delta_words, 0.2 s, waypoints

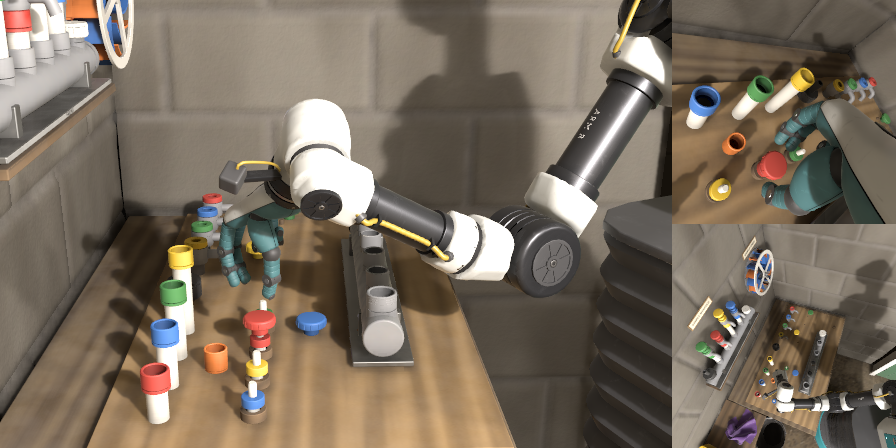R -104 418 977, 1 100 0, -68 1 73, 43, tips 15 18 125, 24 75 125, 6 76 126, -10 40 66, -22 39 60. Base. Camera 552, 0 33 94, 100 0 0

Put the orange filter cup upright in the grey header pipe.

R left 19 down 25 away 1 cw 9 close 1t500500500i500499500m500500500r500500500l501500499 B500500500
